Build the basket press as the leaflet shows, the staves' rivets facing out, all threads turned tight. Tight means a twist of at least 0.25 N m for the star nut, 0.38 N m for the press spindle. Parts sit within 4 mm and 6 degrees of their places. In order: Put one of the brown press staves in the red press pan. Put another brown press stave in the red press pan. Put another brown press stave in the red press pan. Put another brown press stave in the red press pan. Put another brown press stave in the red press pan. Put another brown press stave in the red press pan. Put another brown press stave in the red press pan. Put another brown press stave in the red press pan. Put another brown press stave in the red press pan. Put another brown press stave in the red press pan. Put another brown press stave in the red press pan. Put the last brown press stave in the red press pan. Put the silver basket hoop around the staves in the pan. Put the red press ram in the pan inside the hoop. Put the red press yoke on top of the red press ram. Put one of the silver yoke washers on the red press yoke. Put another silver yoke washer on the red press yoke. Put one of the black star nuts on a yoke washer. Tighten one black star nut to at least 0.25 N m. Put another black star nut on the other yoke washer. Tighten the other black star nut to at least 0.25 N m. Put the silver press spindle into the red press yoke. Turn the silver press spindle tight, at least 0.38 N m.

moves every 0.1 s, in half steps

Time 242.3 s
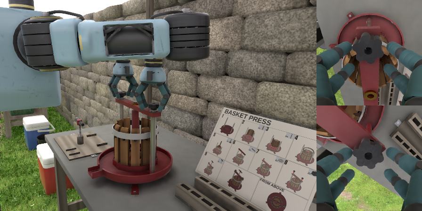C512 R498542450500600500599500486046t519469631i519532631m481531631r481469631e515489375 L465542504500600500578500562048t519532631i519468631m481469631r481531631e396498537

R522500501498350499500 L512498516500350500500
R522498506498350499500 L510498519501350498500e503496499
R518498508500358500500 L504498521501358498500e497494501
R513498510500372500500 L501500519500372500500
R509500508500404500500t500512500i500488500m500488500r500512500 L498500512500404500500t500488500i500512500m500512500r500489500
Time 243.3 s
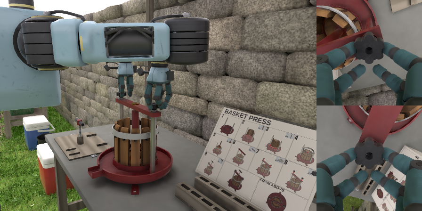C512 R502543452500600500552500585026t519479630i519521631m481506625r481494625e515491377 L466543508500600500474500596027t519521630i519478631m481492626r481509626e396498537

R498498496500518500500t500517493i500474488m500487493r500513493 L500498496500518500500t500484495i500524491m500514494r500486495
R495496493500548500500t500519492i500471486m500490495r500510495 L500496491500548500500t500484495i500524491r500493498
R491496488500584500500t500521491i500468484m500487493r500513493e499490493 L500496484500584500500
R485498487501616498500t500523490i500466482m500485491r500515491 L497498480502614501500m500506497
R480498486501636498500t500526488i500462478m500481488r500519488 L495498476502634501500t499486495i500523491m500505498r500496498
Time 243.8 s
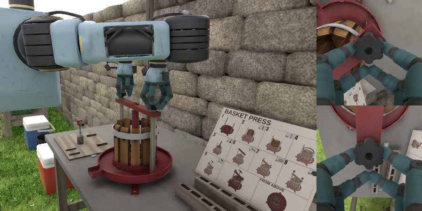C512 R501543451500600500585500552025t519479630i519521631m481505625r481495625e515490376 L466543506500600500521500598026t519521630i519478631m481494626r481506626e397498537

R478496490500648500500t500528486i500459475m500478485r500522485 L491498476500644500500t499484494i500526489m500508496r500493496
R475496495502652501500i500459474 L487498479500648500500t500481493i500529487m500511494r500490494e500494500
R475496500502652501500 L482498483500650500500t500479492i500532485m500514492r500487493
R476498505502652501500i500460475 L480498486501652498500t500478491i500535482m500516491r500485491
R478498510500652500500 L477498492500652500500t500476490i500537480m500518489r500483490
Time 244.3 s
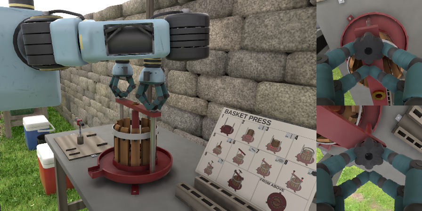C512 R496543451500600500587500451025t519479630i519520630m481505625r481495625e515489376 L463543503500600500595500531026t519520630i519478631m481495625r481505625e396498537

R482496515500652500500t500527487i500461476m500480486r500521486 L475498495500650500500m500518489r500482489
R486496517501652498500e497490526 L477498501500650500500t500478490i500536481m500517490r500483490
R491496520501652498500e498490520 L478498506500650500500t500479491i500535482m500516491r500485491
R494496522501652498500e497488521 L480498511500650500500i500534483m500515492r500486492
R502496522503652499500e496492523 L482498515501650498500
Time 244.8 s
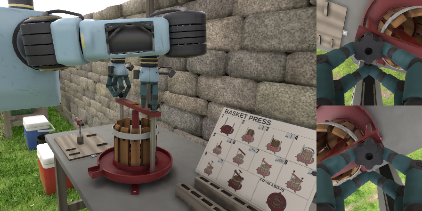C512 R494543455500600500499500400025t519479630i519521630m481505625r481495625e514488381 L458543503499600500574500432025t519520630i519478631m481495626r481505625e392498538

R506496522501652498500e496490523 L486498517501650498500
R510496519501654498500e496490519 L491498520500650500500t500480492i500533484m500514492
R513496517500654500500e498492512 L496498523500652500500
R518496513501652498500e498490508 L502496522500652500500r500487493
R521496507501652498500 L506498522498650499500
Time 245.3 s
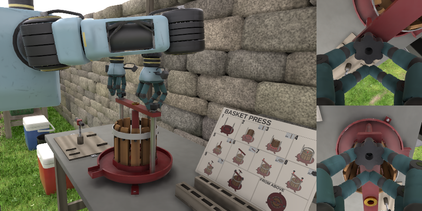C512 R496543459500600500412500453025t519480630i519521630m481505625r481495625e514486384 L457543508500600500476500403025t519520630i519478631m481495626r481506626e388498539

R523496504501652498500 L511498520498650499500
R523496499501652498500 L516498516500650500500t500481493i500531485m500513493
R525496493500652500500 L518498513501650498500m500512493r500488493
R522496490500652500500 L521498507501650498500e514492499
R520496486500644500500e500490488 L521498503500642500500i500530486r500489494e518494496
